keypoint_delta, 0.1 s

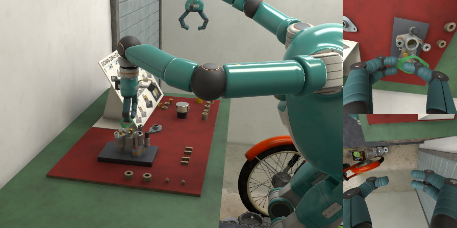R 112 312 1797, -1 100 0, -98 -1 18, 42, tips 0 -30 129, 12 29 130, -12 29 130. L -128 478 1082, -4 100 0, -6 0 -100, 8, tips 0 13 129, 12 -12 130, -12 -12 130. Base. Camera 610, 1 39 92, 100 -2 0

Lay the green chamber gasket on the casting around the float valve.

R500500500496500501505500499t500500500i500500500m500500500 L483510505497500506496499497t500497499i500502500m500501499
